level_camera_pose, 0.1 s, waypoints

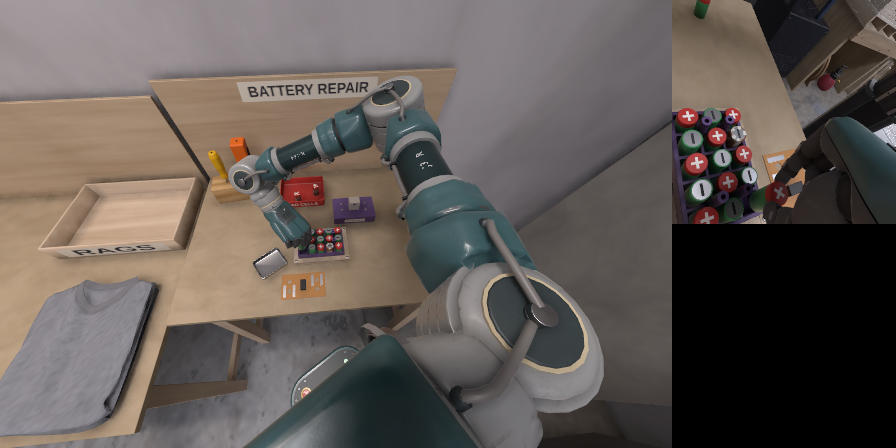R -99 546 310, 0 100 0, 77 0 -64, 8, tips 15 29 124, 16 61 126, 7 45 63, -10 42 56, -22 41 51. Base. Head -35 56. Camera 648, 0 83 55, 100 0 0
R475636328500600500577500436008t500500500i500500500m500500500r500500500l500500500 B500500500 E500500

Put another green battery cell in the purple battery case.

R475639328500600499577500436000t502513496i502487496r500499501l501499501 E501500
